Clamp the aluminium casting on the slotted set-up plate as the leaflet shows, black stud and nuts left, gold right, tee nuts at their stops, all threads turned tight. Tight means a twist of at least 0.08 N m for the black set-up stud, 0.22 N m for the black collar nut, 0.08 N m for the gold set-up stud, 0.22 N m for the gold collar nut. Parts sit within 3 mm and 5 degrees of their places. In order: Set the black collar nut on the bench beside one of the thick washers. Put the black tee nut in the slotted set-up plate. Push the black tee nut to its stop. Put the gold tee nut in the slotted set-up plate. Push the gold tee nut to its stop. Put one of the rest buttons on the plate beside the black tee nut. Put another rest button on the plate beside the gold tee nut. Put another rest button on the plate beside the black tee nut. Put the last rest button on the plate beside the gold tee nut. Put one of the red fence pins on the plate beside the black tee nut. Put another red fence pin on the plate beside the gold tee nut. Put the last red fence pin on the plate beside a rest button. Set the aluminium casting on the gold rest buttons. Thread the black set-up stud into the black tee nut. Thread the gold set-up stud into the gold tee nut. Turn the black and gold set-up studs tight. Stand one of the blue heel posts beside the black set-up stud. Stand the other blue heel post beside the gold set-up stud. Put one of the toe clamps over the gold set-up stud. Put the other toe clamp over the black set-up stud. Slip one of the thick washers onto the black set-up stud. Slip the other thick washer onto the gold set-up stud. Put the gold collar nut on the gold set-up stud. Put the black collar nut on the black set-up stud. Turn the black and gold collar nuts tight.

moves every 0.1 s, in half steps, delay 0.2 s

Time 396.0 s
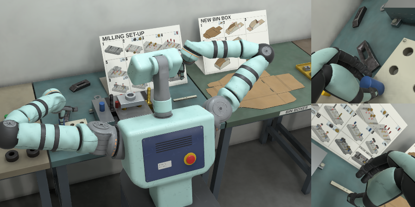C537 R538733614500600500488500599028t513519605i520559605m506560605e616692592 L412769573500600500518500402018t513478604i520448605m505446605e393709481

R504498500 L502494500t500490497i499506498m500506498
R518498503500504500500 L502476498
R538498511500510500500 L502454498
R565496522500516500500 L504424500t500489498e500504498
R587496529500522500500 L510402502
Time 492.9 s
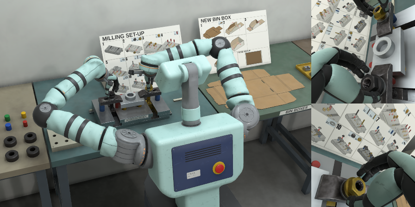C537 R504750615501600500505500600036t512515604i520563605m505563605e576689597 L463749599500600499461499408036t513485605i520436605m505436605e414718518

R502498502498396500500t501505500i500495500m500495500 L502496500502392500500t499495500i500505500m500505500
R502498500498398502500i500495500m500495500 L502496500502398502500t500495500i500505500m500505500
R502496500500416502500t500504500i500495500m500495500 L502496500500416502500t501500500i500505500m500505500
R500496500500440502500t500504500i500495500m500495500 L502496498500438502500t501501500i500505500m500505500
R500498498498470502500t500499500i500499500m500499500 L500498496498468500500t501496499i500501499m500501499
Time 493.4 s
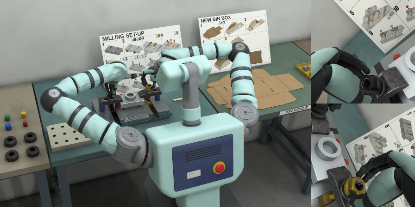C537 R504750615501600501419500559028t513518604i520559605m505559605e597700606 L463750600501600500555500417029t512482605i520440605m505441605e421707527

R500498498498496500500t500505499i499498499m500498499 L500498498498494500500t501489498i499502499m500502499
R500498498498522500500t500511498i499496499m500496498 L502498498500520500500t501484497i499504499m500505498
R502498498500544500500t500512497i499495498 L502498498500544500500
R502498498500572498500t500509498i500496499 L502498498500574500500i500505499m500508497e462544461
R500498498500596500500i500495499m500494498 L502498498500596500500m500509497
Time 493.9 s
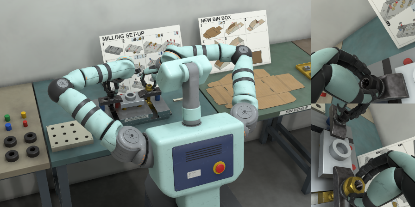C537 R504750615499600500411500545025t513520604i520558605m505557605e599701607 L463749600500600500569500427024t513479604i519444605m505441605e423705530

R500498498500606500500t502509498i499495499 L500500498500606498500t499488497
R500498498500608500500t504510498i499495499m500494498 L498500498500608498500
R500498498500608498500t505512497i499495499m499494498 L498498498500608500500
R500498500502608498500 L498498500500606500500
R498498500502608498500 L498500502500606498500
